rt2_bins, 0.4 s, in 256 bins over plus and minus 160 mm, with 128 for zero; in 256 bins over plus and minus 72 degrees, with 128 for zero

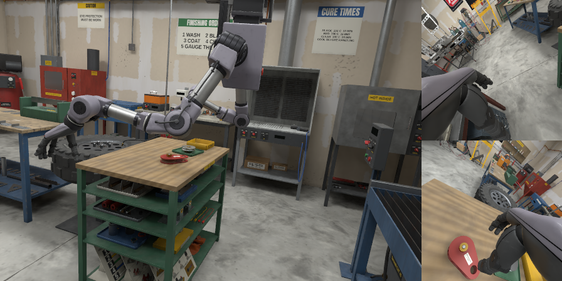R 380 -365 266, 0 1 -100, 88 -47 0, 66, tips 15 6 124, 24 87 126, 5 87 125, -14 88 122, -37 90 109. L 592 425 220, 0 0 -100, -100 0 0, 96, tips 15 12 123, 26 -105 124, 5 -106 125, -16 -106 122, -40 -102 103. Base. Camera -73 1285 536, 14 -97 -21, -98 -16 9

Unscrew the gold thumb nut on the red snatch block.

0 139 129 88 128 128 67 123 128 130 128 128 124 128 128 124 128 128 124 128 129 124 128 128 128 128 128 128 128 0 128 128 128 128 128 128 128 128 128 128 128 128 128 128 128 128 128 128
